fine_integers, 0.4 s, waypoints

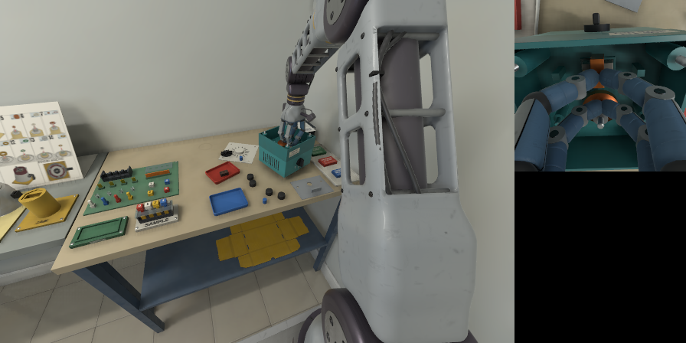R 897 -178 132, 0 0 -100, -32 95 0, 0, tips 18 -8 145, 18 7 145, -18 6 145, -18 -4 145. Base. Head -19 39. Camera 320 162 503, 74 -26 -63, -33 -94 0
89707,-17801,13181,5039,-31003,7,0,1832,-822,14517,1842,662,14510,-1842,637,14543,-1842,-381,14515,0,0,0,-3342,6768

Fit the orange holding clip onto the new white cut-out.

89734,-17805,11371,5041,-30992,-42,0,1833,676,13734,1842,-1545,13241,-1842,-1649,13252,-1842,1813,13220,0,2,-1,-3347,6766
